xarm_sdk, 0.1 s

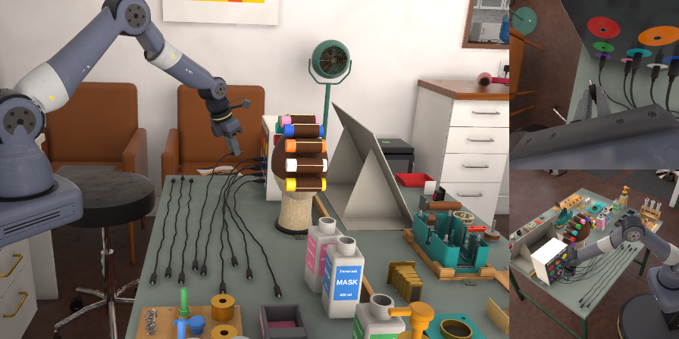R 693 -130 110, 36 -13 -92, -34 -94 0, 12. Base. Camera -439 -1042 545, 76 56 -32, 60 -80 4
arm.set_servo_cartesian([693.4, -130.1, 110.2, -179.8, -22.5, -19.8])
arm.set_gripper_position(92)
base.move(0.0, 0.0, 0.0)

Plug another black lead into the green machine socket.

arm.set_servo_cartesian([704.1, -143.8, 111.9, -180.3, -23.0, -29.1])
arm.set_gripper_position(0)
base.move(0.1, -0.1, 0.0)
